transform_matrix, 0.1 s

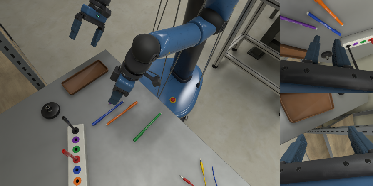R 506 -69 107, 72 25 -64, 67 -4 74, 94. L 537 220 92, 47 -12 -88, 69 66 28, 30. Camera 644 517 651, -29 -40 -87, -82 58 0
right matrix: -0.163 0.670 0.724 0.506 0.967 -0.036 0.251 -0.069 0.194 0.742 -0.642 0.107; gripper: 0.094
left matrix: -0.548 0.694 0.466 0.537 0.739 0.663 -0.119 0.220 -0.392 0.279 -0.877 0.092; gripper: 0.030

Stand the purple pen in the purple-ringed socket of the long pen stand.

right matrix: -0.163 0.670 0.724 0.506 0.967 -0.036 0.251 -0.069 0.195 0.742 -0.642 0.108
left matrix: -0.356 0.801 0.482 0.524 0.900 0.432 -0.054 0.208 -0.251 0.414 -0.875 0.090
